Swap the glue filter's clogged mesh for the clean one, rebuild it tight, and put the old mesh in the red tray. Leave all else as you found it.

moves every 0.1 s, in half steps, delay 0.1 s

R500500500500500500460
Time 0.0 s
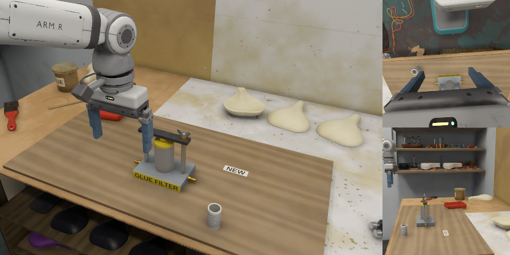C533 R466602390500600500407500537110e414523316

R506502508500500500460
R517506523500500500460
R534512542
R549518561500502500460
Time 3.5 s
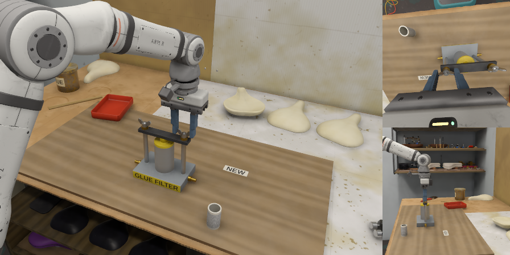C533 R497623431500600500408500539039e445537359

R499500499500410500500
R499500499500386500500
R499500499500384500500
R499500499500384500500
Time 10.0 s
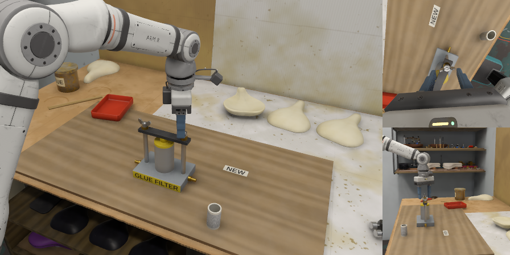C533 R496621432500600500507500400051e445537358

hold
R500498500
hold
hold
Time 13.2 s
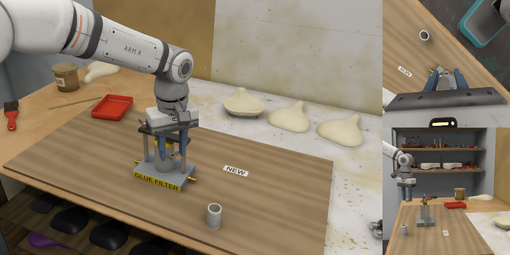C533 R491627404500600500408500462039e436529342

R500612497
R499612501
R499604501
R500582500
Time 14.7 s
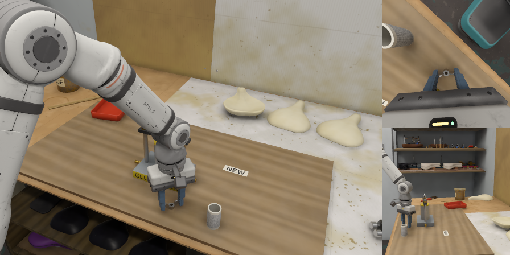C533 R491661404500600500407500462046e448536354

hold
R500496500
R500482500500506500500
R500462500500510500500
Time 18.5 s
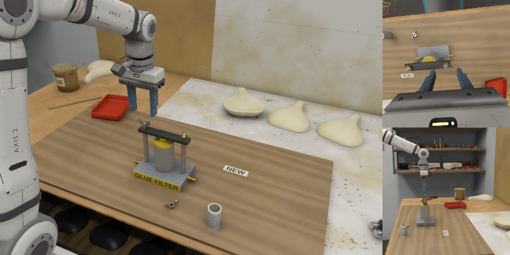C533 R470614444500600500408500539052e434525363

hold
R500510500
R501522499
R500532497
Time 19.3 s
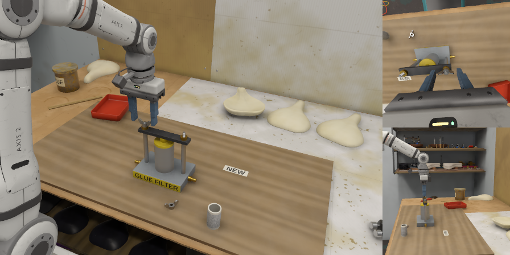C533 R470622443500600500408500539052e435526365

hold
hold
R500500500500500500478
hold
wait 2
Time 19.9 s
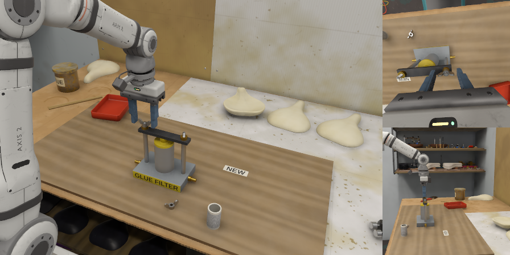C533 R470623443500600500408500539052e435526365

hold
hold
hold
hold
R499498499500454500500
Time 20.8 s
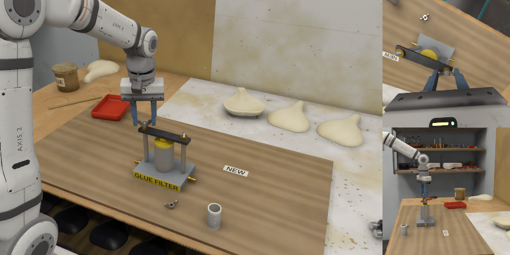C533 R470623443500600500405500470039e435526365

R499498499499384499500
R497498500499384499500
R497498500500384500500
R497498500500384500500
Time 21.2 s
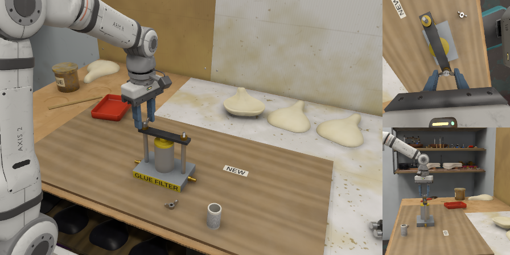C533 R470623443500600500448500415039e435526365

R497498500500390500512
R496498499500428500500
hold
R499498499
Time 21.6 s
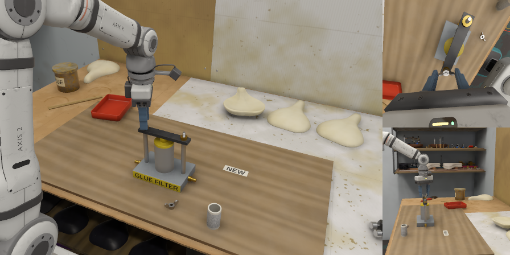C533 R469623443500600500507500400050e435526365

hold
hold
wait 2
R514496503
R527490507500498500500
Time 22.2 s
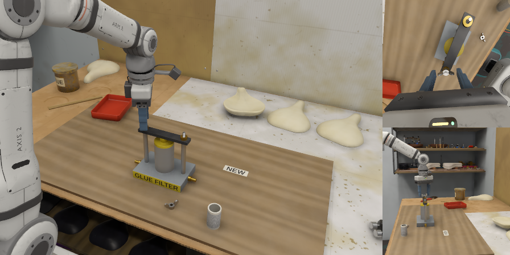C533 R470623443500600500507500400051e435526365

R531492520
R524496533
R513500541
R500500542
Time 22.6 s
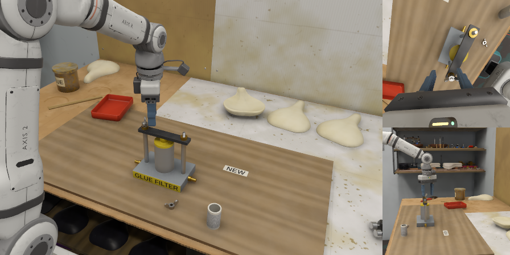C533 R475622449500600500508500400051e439528371

R479498538
R460498531
R448498510
R446500489
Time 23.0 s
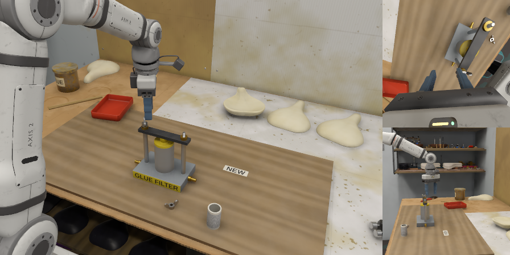C533 R469622455500600500508500400051e437528374

R462498467
R487498456
R523500460
R544500473
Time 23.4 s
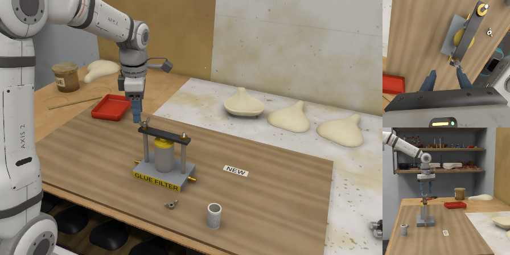C533 R465621448500600500508500400051e435526367

R555500499
R552498521
R528500540
R499500544
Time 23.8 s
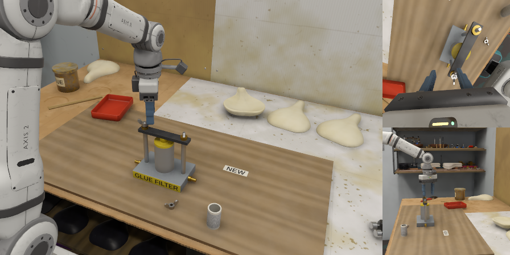C533 R474621449500600500508500400051e438527370

R466498534
R448498515
R446498489
R459500467
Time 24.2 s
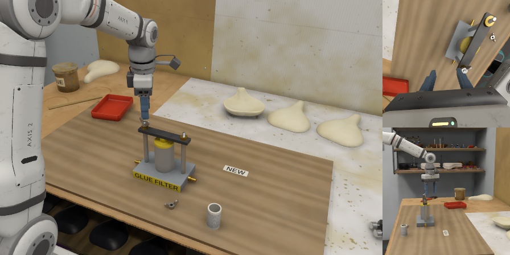C533 R467621455500600500508500400051e438528374

R487498456
R517500458
R544500473
R557498494
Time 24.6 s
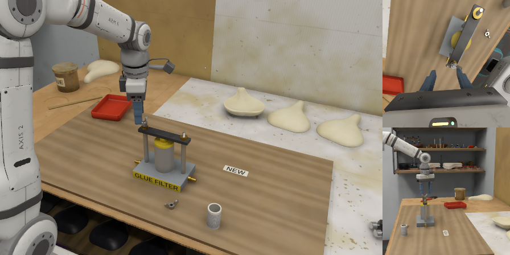C533 R468621447500600500508500400051e435526367

R549498521
R528500540
R496500544
R469500537
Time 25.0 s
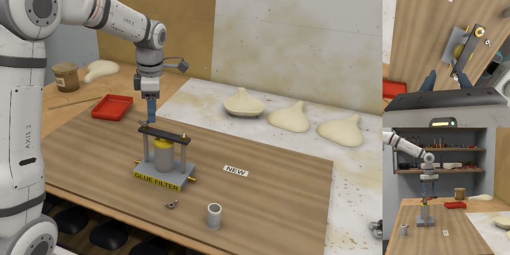C533 R474621451500600500508500400051e439528372

R449498517
R443498494
R459498470
R485498456
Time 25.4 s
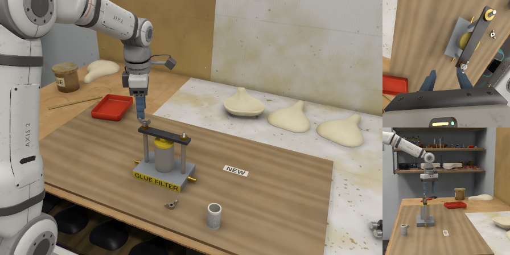C533 R464621452500600500508500400051e435527371

R518500459
R541500470
R555500493
R554500517
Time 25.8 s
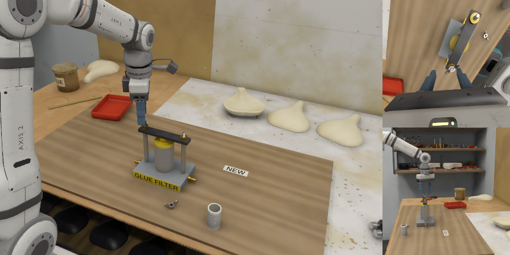C533 R469621446500600500508500400051e435526367

R530500538
R501500547
R470498535
R450498518
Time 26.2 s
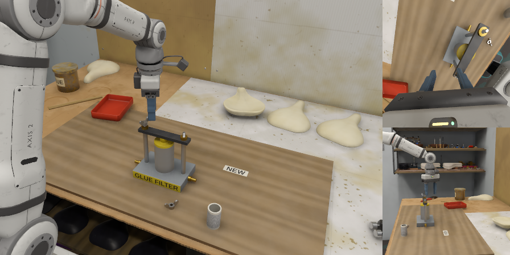C533 R472621454500600500508500400051e439529374

R446498491
R455498472
R486498458
R513500453
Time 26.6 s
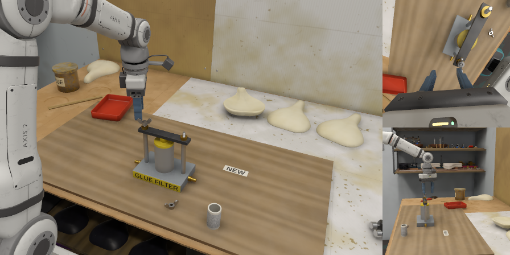C533 R464621451500600500508500400050e435527371

R520502458
R511504466
R511506480
R520506492
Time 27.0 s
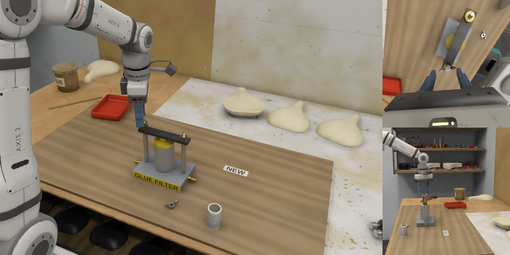C533 R468621443500600500508500400051e434526364

R518506499
hold
hold
hold
R500500500500500500479
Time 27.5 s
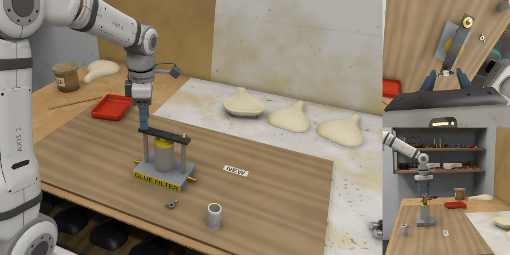C533 R470622443500600500508500400051e435526365

hold
hold
hold
hold
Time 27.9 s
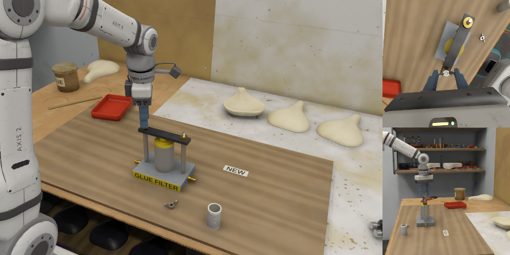C533 R470622443500600500508500400039e435526365

hold
R500496500
R500494500
R500490500
R500488500
R500486500
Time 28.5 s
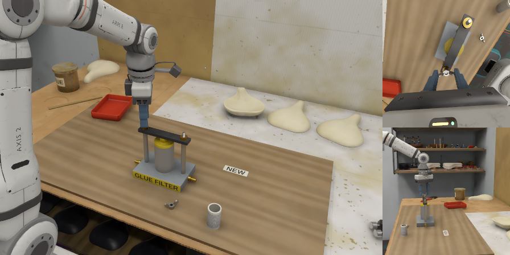C533 R470621443500600500508500400039e435526364

R500486500
R500490500
hold
hold
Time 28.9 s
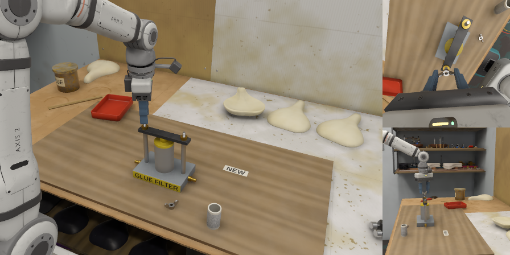C533 R470619443500600500508500400039e435526364

hold
R492490489500508500500
R480482472500518500500
R463484443500528500500
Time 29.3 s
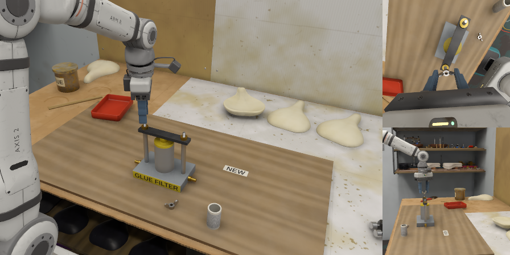C533 R468617441500600500502500400039e433525361

R449496424500536500500
R441514412500542500500
R442534414499542501500
R459566436499528501500
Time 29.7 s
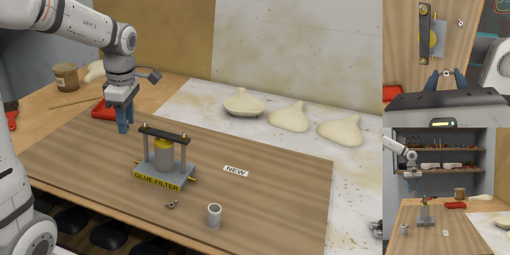C533 R457619424500600500474501403039e426523344

R476594465
R490612487
R497616497500500500500
R500614500
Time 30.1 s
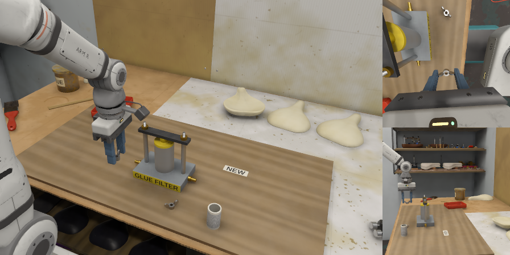C533 R454641419500600500470500405039e428523351

R500608500
R500586500
R500560500
R500536500
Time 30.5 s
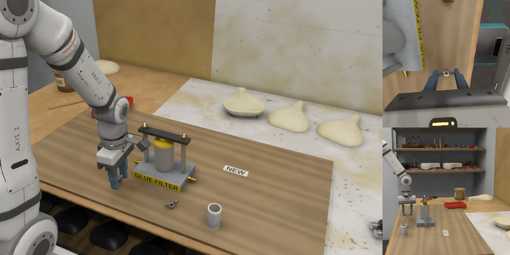C533 R454659419500600500469500405039e434526366

R500522500
R500510500
hold
hold
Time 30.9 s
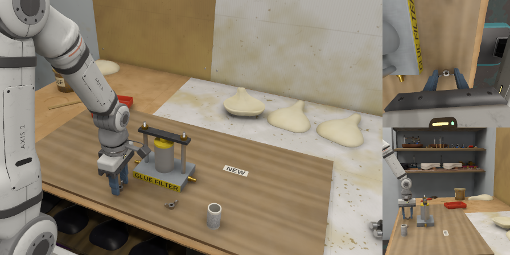C533 R454662419500600500469500405039e435527369

R500502500
R500500500500500500513
hold
R500498500
hold
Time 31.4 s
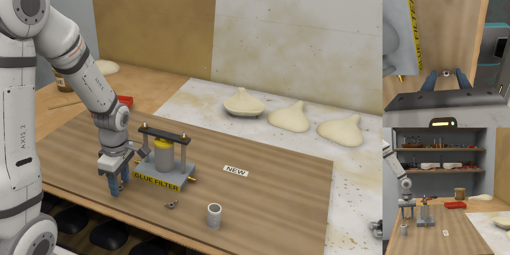C533 R454662419500600500469500405052e435527369

R500496500
R500482500
R500460500500502500500
R501430499
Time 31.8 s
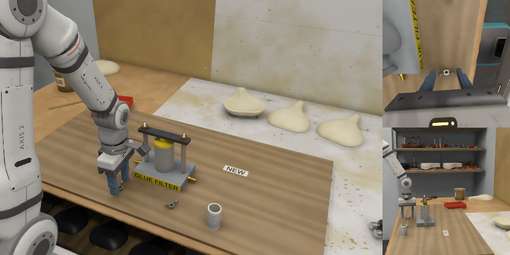C533 R454659419500600500469500405052e435526367

R501408499500504500500
R500392500
R500386500500504500500
R506386503500504500500
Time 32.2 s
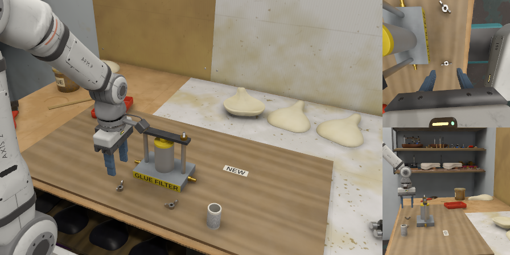C533 R454637419500600500467500406052e427523348

R517394509499504501500
R544418527499504501500
R572448544500504500490
R592478555500504500500
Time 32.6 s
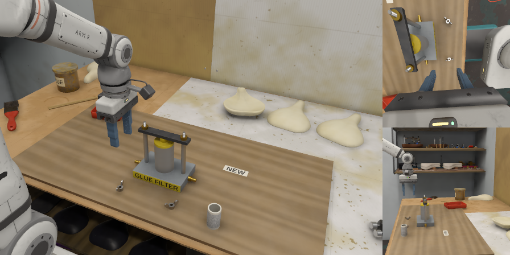C533 R462619424500600500464500407052e427523346

R597494558500504500500
R590506554499504499500
R576514545499504499500
R549524530
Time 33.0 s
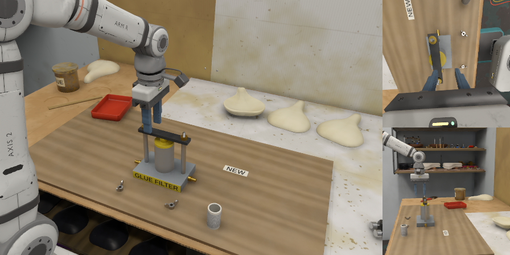C533 R479619434500600500462500408042e434524358

R525528517
R510520507
hold
hold
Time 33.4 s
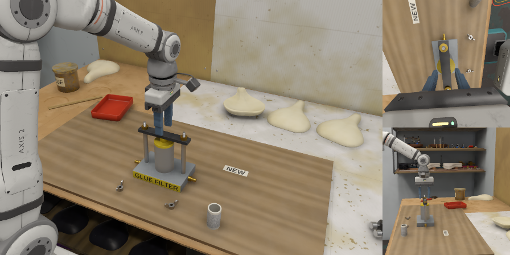C533 R484624437500600499461499408042e439526365

hold
R500508500
R500518500
R500522500
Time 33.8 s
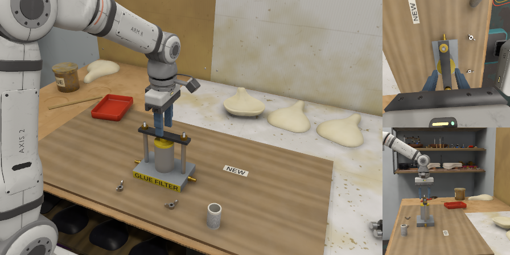C533 R484625437500600500461500408042e439527366

R500520500
R500512500
hold
R500500500
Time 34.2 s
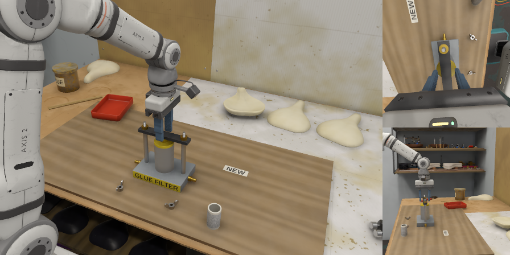C533 R484628437500600500461500408042e440527367

R500500500500500500473
hold
hold
hold
hold
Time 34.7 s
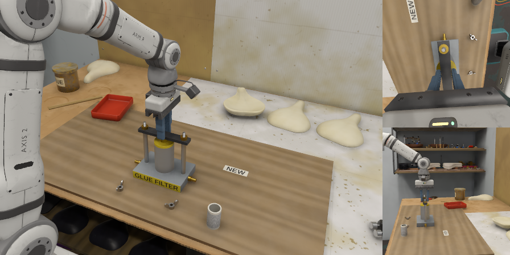C533 R484628437500600500461500408025e440527367

hold
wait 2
R500486500
R500472500
R500462500
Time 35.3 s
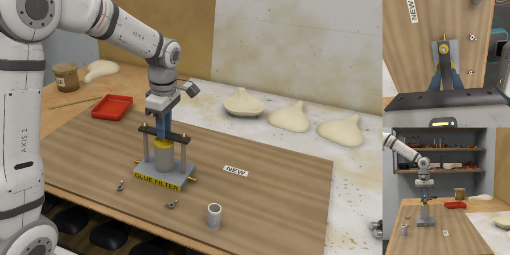C533 R484626437500600500461500408024e440527366

R499460499
R500460500
R500464503
R504472510
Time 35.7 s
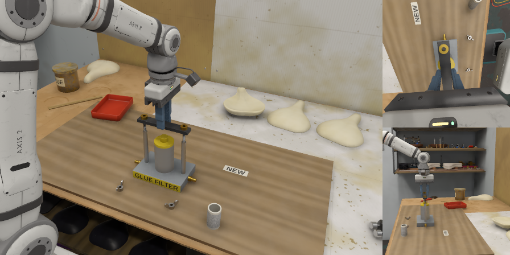C533 R484619437500600500461500408024e438526364

R508478517
R513486527
R516492535
R520496545
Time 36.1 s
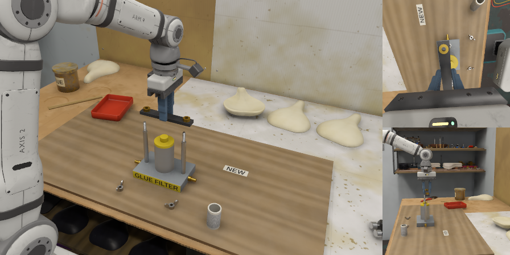C533 R486615442500600500461500408024e439526366

R523498551
R524500555
R525500559
R527500561
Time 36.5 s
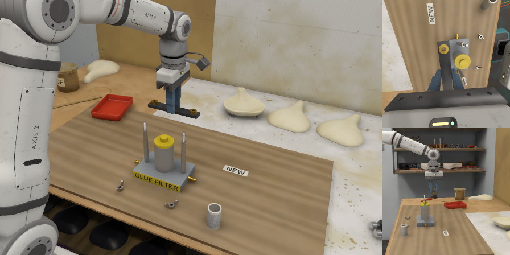C533 R490616452500600499461499408024e444530374

R527500561
R525500559
R524500558
R523504554
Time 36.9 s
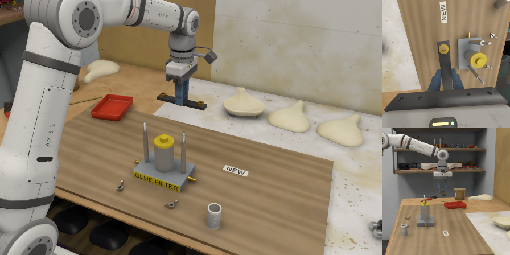C533 R496616466500600499461499408024e451537388

R521512547
R517528537
R513548527
R507572518
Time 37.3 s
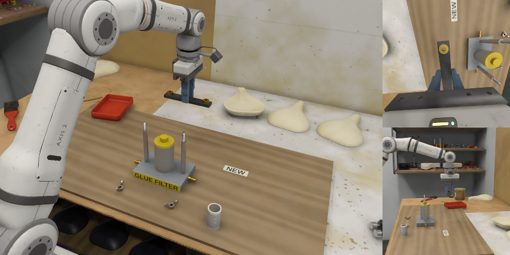C533 R499622475500600499461499408024e455543396

R504590513
R503604506
R501610501
R500608500
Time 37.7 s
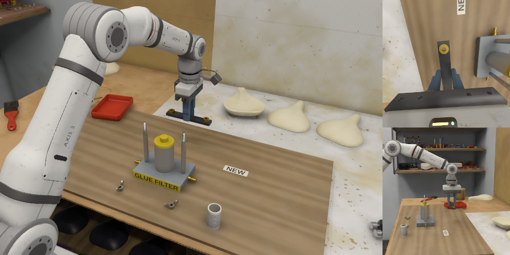C533 R500640476500600499461499408024e458547400

R499598499
R499574499
R499550499
R500530500
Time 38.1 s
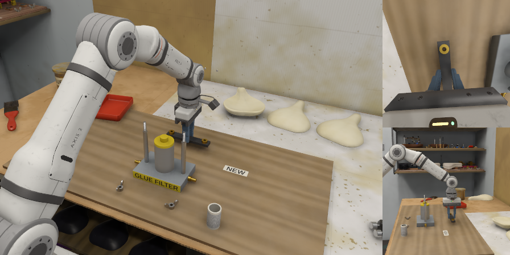C533 R500660476500600500461500408024e461553406

R500518500
R500508500
hold
hold
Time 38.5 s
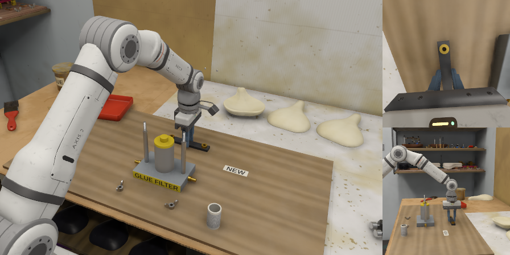C533 R500662476500600500461500408024e462554407

R500500500501500501513
hold
R500500497500500500500
hold
R500490500
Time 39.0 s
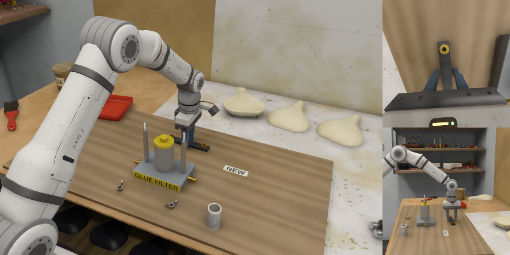C533 R500662476500600500461500408037e462554407

R500472500
R500444500
R499418499
R500398500
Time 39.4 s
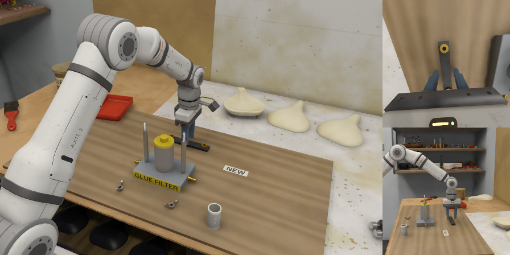C533 R500655476500600500461500408037e460551404

R499388496
R494388486
R486396466
R475418441500500500535
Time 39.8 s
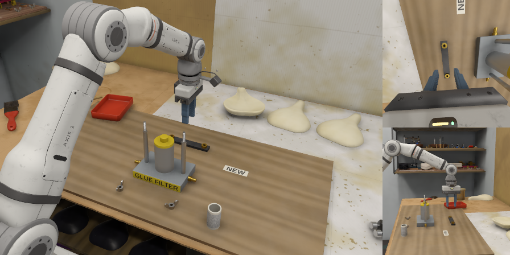C533 R500635475500600500461500408037e457545398

R465448417
R456476402
R455492395
R455500398
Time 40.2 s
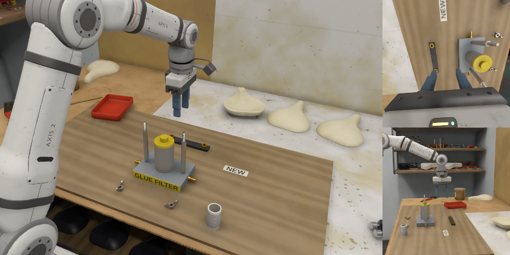C533 R492623457500600500461500408056e447532379

R458504404
R465512422
R477520449
R490520476
